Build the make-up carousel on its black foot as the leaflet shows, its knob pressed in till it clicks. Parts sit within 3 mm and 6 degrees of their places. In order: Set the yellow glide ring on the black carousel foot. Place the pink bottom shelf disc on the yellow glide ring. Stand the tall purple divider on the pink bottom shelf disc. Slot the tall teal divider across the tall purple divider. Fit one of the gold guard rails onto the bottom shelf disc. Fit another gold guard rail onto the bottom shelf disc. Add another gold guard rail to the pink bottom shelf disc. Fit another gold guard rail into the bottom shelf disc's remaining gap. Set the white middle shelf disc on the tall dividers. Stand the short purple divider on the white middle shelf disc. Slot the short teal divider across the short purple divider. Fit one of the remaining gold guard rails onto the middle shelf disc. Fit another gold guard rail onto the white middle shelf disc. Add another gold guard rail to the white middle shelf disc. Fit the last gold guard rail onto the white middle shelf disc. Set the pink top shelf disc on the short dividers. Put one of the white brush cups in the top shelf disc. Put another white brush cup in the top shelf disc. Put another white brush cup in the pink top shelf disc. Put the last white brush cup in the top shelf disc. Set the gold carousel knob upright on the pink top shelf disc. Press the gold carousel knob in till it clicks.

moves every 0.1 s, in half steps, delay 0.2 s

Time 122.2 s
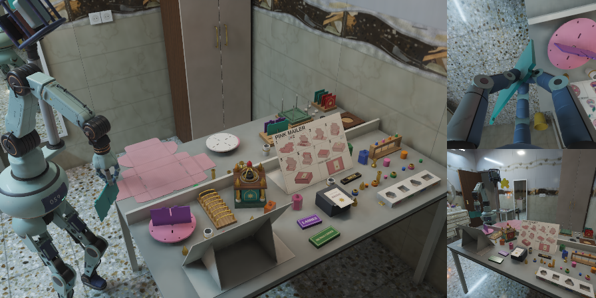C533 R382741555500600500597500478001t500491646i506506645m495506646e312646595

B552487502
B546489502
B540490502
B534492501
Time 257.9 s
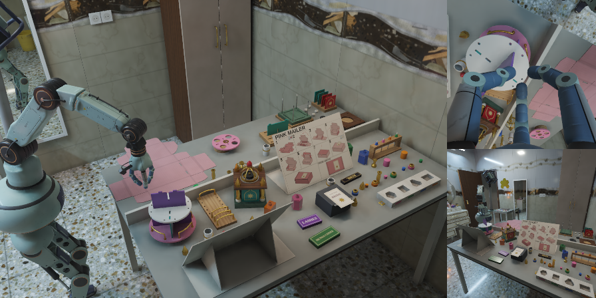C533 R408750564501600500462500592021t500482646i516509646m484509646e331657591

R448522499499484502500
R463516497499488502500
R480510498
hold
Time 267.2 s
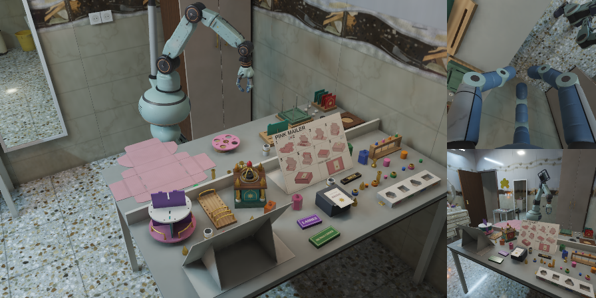C533 R530756787500600500447500585021t500482646i516509646m484509646e461649817

B528496488
B521497491
B514498494
B506499497
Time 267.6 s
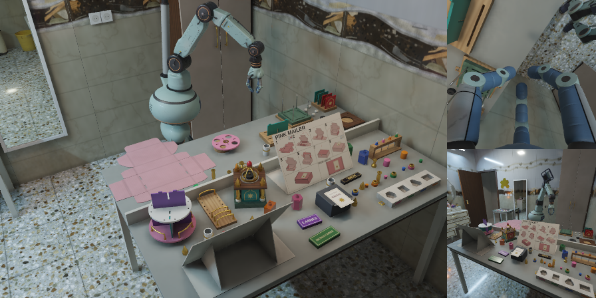C533 R543756784500600500451500587021t500482646i516509646m484509646e476649817

hold
hold
hold
hold
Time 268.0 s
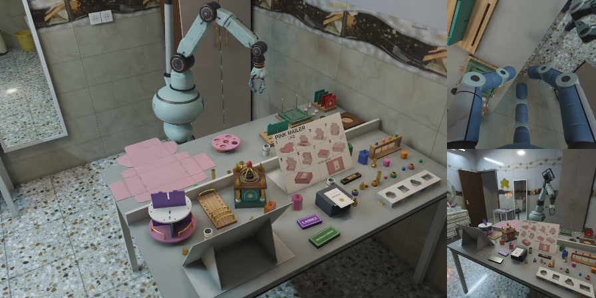C533 R546756782500600500452500588021t500482646i516509646m484509646e480649817

R502502497
R508514477500502500500
R517528452500504500500
R528542426500506500500
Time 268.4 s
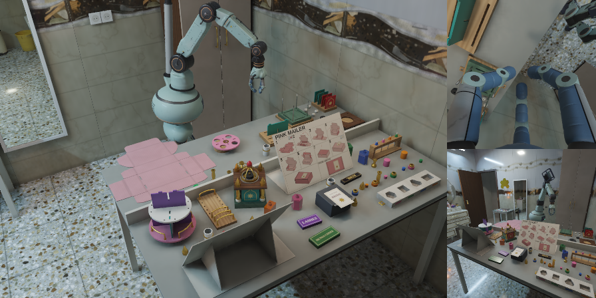C533 R546756782500600500452500588021t500482646i516509646m484509646e480649817

R536552408500508500500
R534552407500508500500
R531550412498508499500
R528542424498506499500
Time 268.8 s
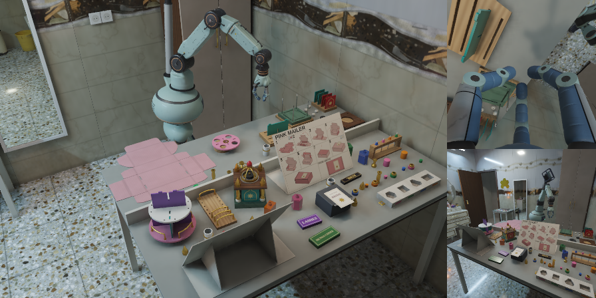C533 R552764768500600501456499590021t500482646i516509646m484509646e488659808

R523534437498504499500
R519528449498504499500
R514522462498504499500
R507512479
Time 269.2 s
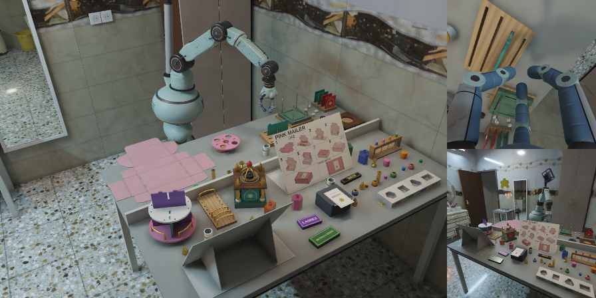C533 R558773751499600501460499592021t500482646i516509646m484509646e496672796

hold
hold
hold
R500528496
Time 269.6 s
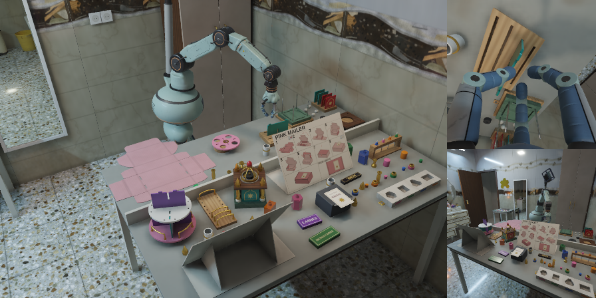C533 R560776745500600500461500592021t500482646i516509646m484509646e498677793

R501554494500498500500
R501564494
R501560494
R500550496498500499500
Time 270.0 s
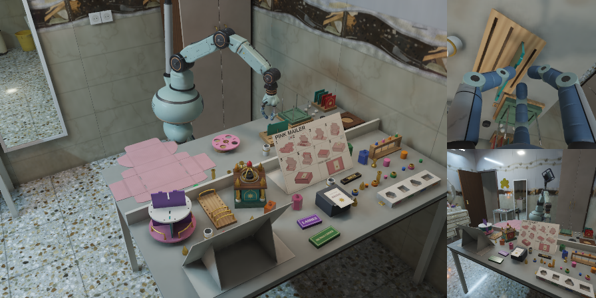C533 R560782745500600500461500592021t500482646i516509646m484509646e499680792

R501536498
R500518500
hold
hold
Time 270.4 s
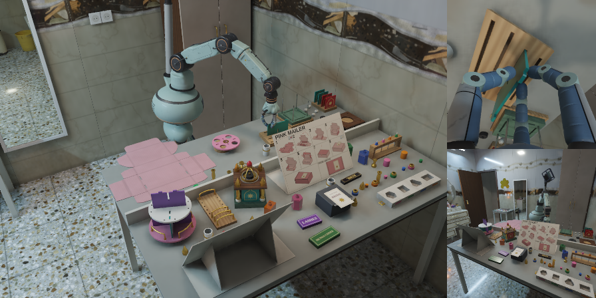C533 R560793744500600500461500592021t500482646i516509646m484509646e501686789

hold
Rt500504500i496498500m504498500
hold
Rt500504500i496498500m504497500
Rt500504500i496498500m504497500
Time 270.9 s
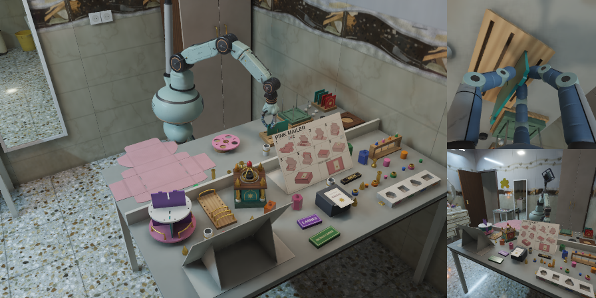C533 R560794744500600500461500592019t500483646i515509646m485509646e502686789

Rt500504500i496498500m504497500
Rt500504500i496497500m504497500
Rt500499500i500499500m505497500
Rm506496500
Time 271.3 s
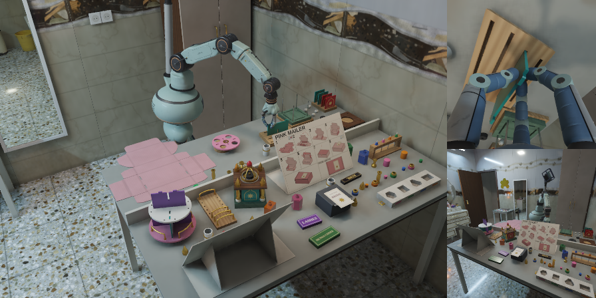C533 R560794744500600500461500592009t500488647i511507647m489506647e502686789

Rt500502499i498499499m503498498
Rt500511495i488493493m511493492
Rt500518491i479488486m519488484
Rt500522487i475485481m524484479
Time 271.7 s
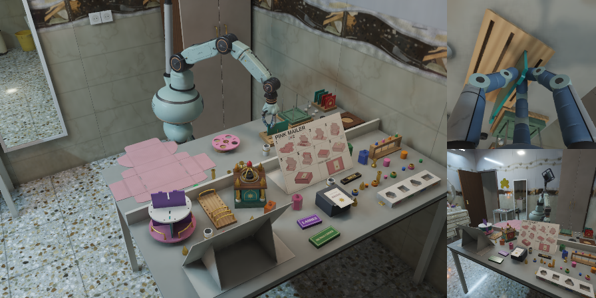C533 R560794744500600500461500592007t500486647i510506647m493505648e502686789

Ri477486482m523485480
Rm522485481
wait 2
R500474500
R500444500
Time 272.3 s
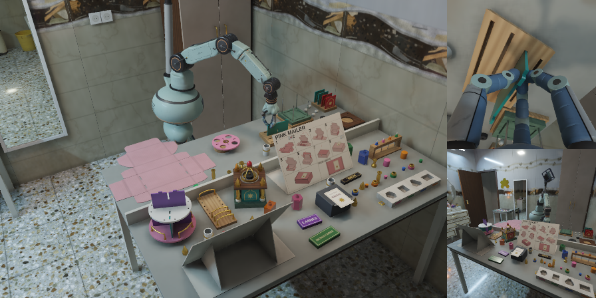C533 R560794744500600500461500592000t500489646i506504645m495504645e502686789

R500412500
R500394504500502500500
R500382516500512500500
R498384533502522501500m523485481
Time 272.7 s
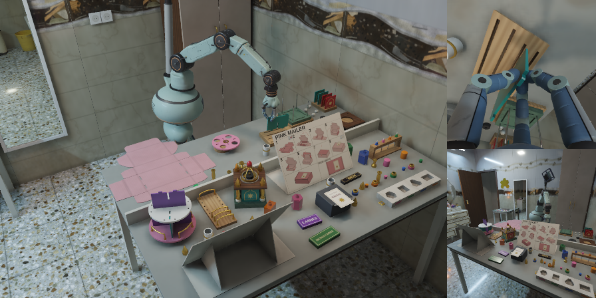C533 R560779744500600499461501592000t500489646i506505645m495504646e499681791

R498390554502536501500
R499402572500550500500
R497420592499562502500
R494438605502570501500
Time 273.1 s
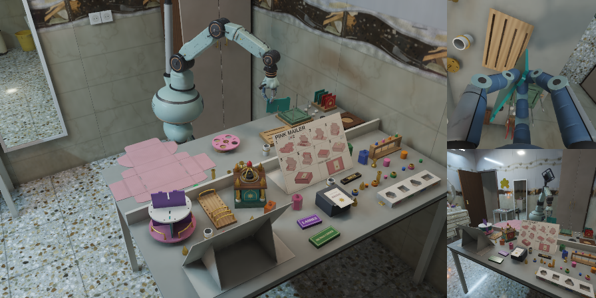C533 R560755753500600500482501598000t500489646i506505645m495504646e493667799

R495458607502572501500
R496466610502576501500
R496470610502574501500
R495470612502574501500
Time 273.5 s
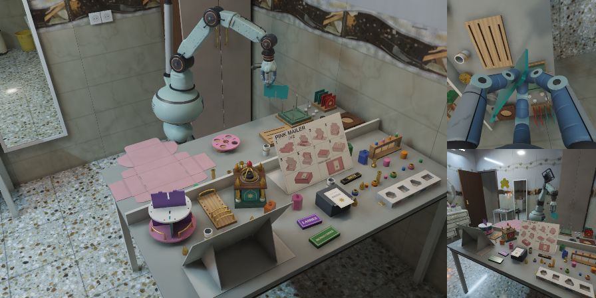C533 R558742775500600499534501594000t500489646i506505645m495504646e485655813

R495472607502572501500
R496472605502570501500
R497474597502566501500
R497478583500558500500
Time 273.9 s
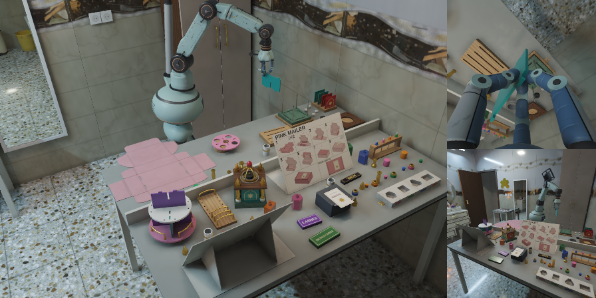C533 R557735799500600500579500562000t500489646i506505645m495504646e479648824

R498482570500548500500
R497484558502540501500
R497486546502532501500
R498490536500524500500
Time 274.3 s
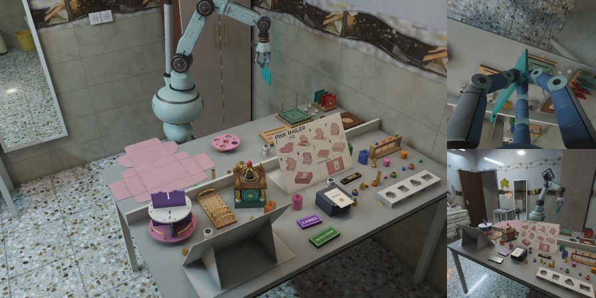C533 R556731817500600500597500525000t500489646i506505645m495504646e474644831

R501494519500512500500
R502498505502504501500
R500500500
hold
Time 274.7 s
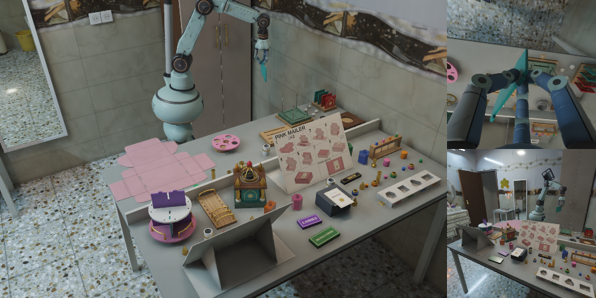C533 R556729824500600500599500511000t500489646i506505645m495504646e473643834

B499500500
B496499498
B490498494
B483498490
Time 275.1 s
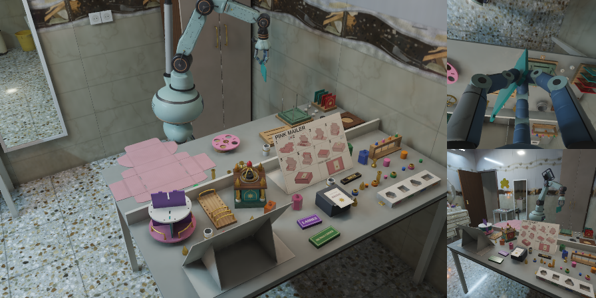C533 R555729824499600501599500510000t500489646i506505645m495504646e473643834

B475497486
B468495482
B462494478
B456494475
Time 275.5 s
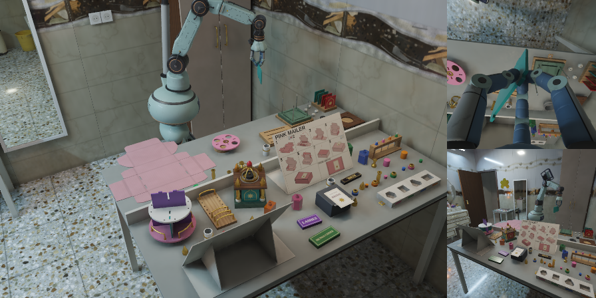C533 R547729816499600500600501507000t500489646i506505645m495504646e466643830

B451494471
B446493469
R499498502498500499500 B441492466
B437492463
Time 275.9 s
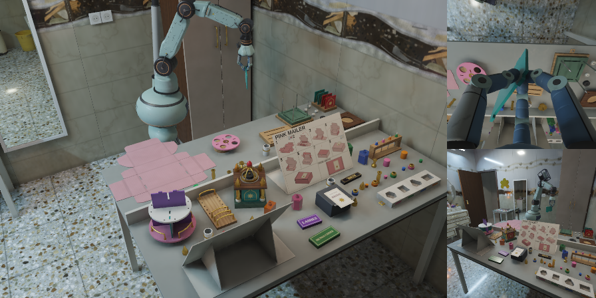C533 R526729800500600501600501499000t500489646i506505645m495504646e448643821

R497498498 B435492462
R499500502 B432491461
B430491460
B429491459
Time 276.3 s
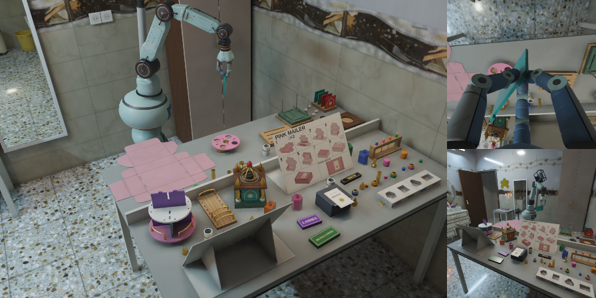C533 R495729780500600500599500488000t500489646i506505645m495504646e420643810

B431492460
B430492459
B432492460
B433491461
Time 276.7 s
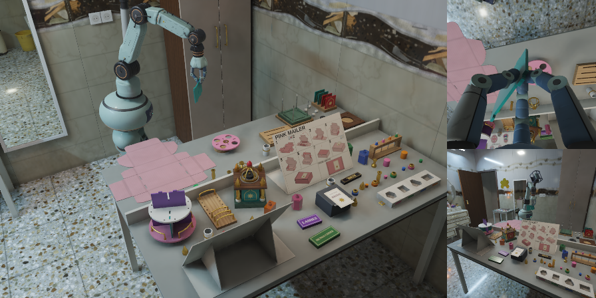C533 R457729762500600500597500475000t500489646i506505645m495504646e387643801

B438492464
B440492465
B445493468
B449493471
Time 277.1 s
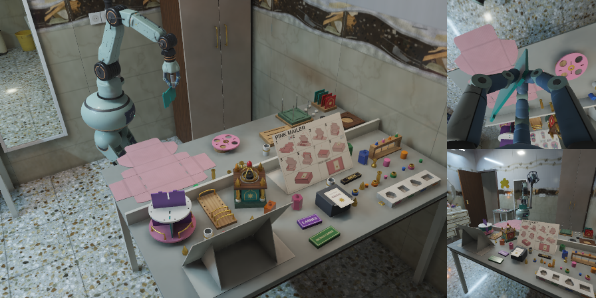C533 R421729750500600500593500464000t500489646i506505645m495504646e355643797

B455494474
B460494476
B467495481
B474496485
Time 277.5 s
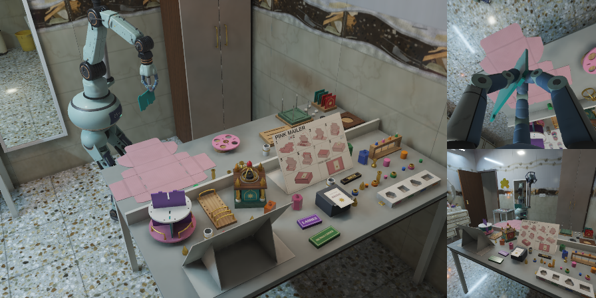C533 R392729743500600500590500456000t500489646i506505645m495504646e330643796

B481497489
B487498492
hold
B499499497
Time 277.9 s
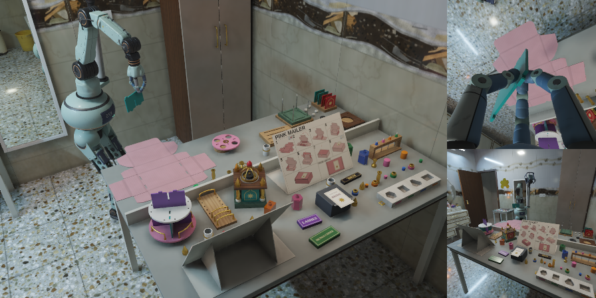C533 R378729741500600500588500452000t500489646i506505645m495504646e317643797

B502496494
B503492489
B504489485
B504486480
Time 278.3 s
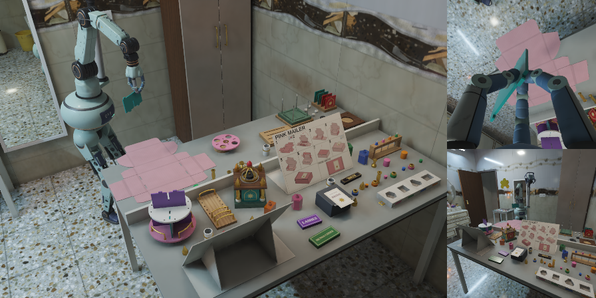C533 R377729739500600500587500451000t500489646i506505645m495504646e315643796

B505482476
B507479471
B508477467
B508474463
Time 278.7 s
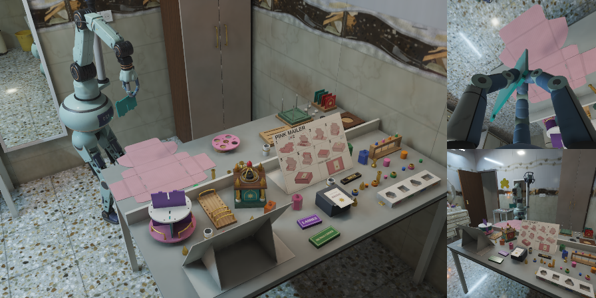C533 R371729726500600500584500445000t500489646i506505645m495504646e313643788

B509471459
B510469457
B510468454
B511466452
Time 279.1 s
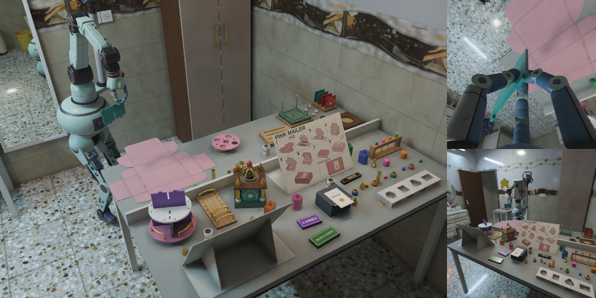C533 R358729704500600500576500436000t500489646i506505645m495504646e309643773

B511464450
B511463447
B512462446
B512461445
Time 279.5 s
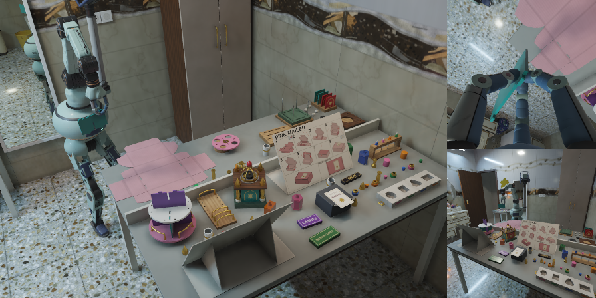C533 R338729678500600500566500425000t500489646i506505645m495504646e300643754

B512461446
B512461444
B512461444
B512462446
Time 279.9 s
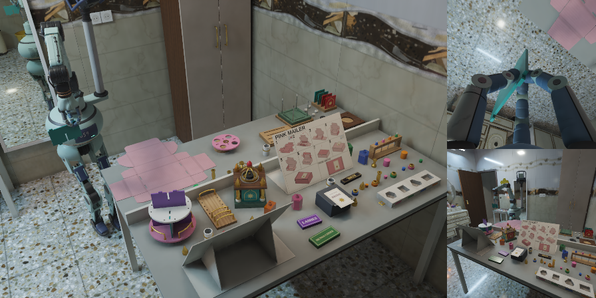C533 R311729653500600500552500415000t500489646i506505645m495504646e287643735

B511463448
B511465450
B511466452
B511467453
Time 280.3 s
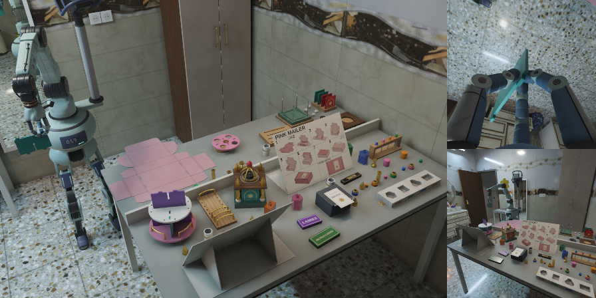C533 R281729634500600500537500407000t500489646i506505645m495504646e270643718

B510468456
B509472461
B508474463
B508476466
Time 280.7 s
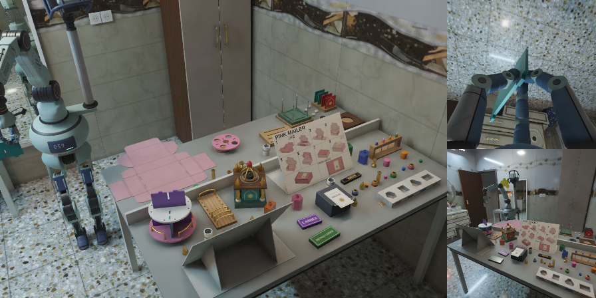C533 R254729621500600500524500403000t500489646i506505645m495504646e254643706

B507480471
B506483475
B505486479
B504489484
